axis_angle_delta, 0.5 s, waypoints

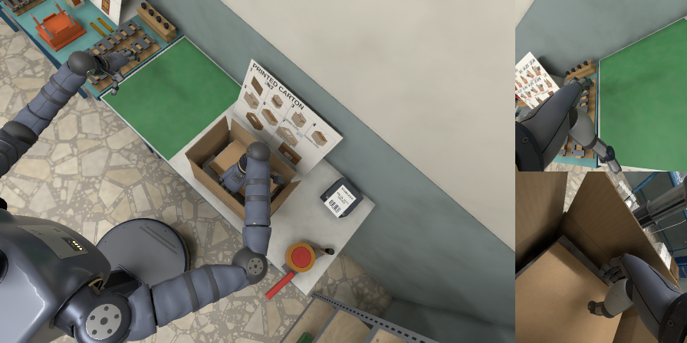R 545 -238 995, 25 14 -96, -97 9 -23, 54, tips 15 11 124, 21 81 125, 4 80 126, -13 83 121, -27 85 109. L 628 331 1001, 0 -2 -100, -98 -20 0, 96, tips 15 36 106, 21 -130 107, 4 -130 108, -13 -131 104, -31 -125 84. Base. Camera 314 -335 1969, 30 6 -95, 56 -82 13

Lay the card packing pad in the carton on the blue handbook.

right position: 0.5 0.0 11.0; rotation: 0.04 -1.00 0.00 2.7; gripper: 5.4; thumb: 0.0 0.1 0.0; index: 0.0 0.0 0.0; middle: 0.0 0.2 -0.1; ring: 0.0 -0.1 0.1; little: 0.0 0.0 0.0
left position: 0.0 0.0 0.0; thumb: 0.0 0.0 0.0; index: 0.0 0.1 0.0; middle: 0.0 0.0 0.0; ring: 0.0 0.0 0.0; little: 0.0 0.0 0.0
base: 0.0 0.0 0.0
